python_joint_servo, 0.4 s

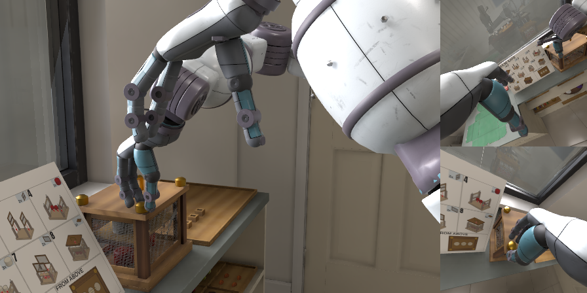R joints 132 -1 -99 88 74 -99 117, 698 230 193, -4 1 -100, 86 -51 -4, 31, tips 21 32 154, 34 84 155, 8 83 154. L joints 11 79 65 120 90 -103 19, 460 546 410, 0 1 -100, -100 2 0, 119, tips 21 14 152, 30 -130 154, 6 -130 154. Torso joints 426. Base. Camera 230 1171 543, 30 -93 -23, -95 -31 0
right.servo_j([2.303, -0.020, -1.724, 1.538, 1.288, -1.724, 2.044])
right.gripper.move(0.031)
right.move_thumb(0.021, 0.032, 0.154)
right.move_index(0.034, 0.084, 0.155)
right.move_middle(0.008, 0.083, 0.154)
left.servo_j([0.200, 1.375, 1.140, 2.101, 1.577, -1.792, 0.340])
left.gripper.move(0.119)
left.move_thumb(0.021, 0.014, 0.152)
left.move_index(0.030, -0.130, 0.154)
left.move_middle(0.006, -0.130, 0.154)
torso.move(0.426)
base.move(0.000, 0.000, 0.000)

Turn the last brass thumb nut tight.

right.servo_j([2.268, 0.172, -1.700, 1.715, 1.166, -1.279, 1.348])
left.servo_j([0.195, 1.371, 1.135, 2.104, 1.572, -1.789, 0.339])
torso.move(0.429)
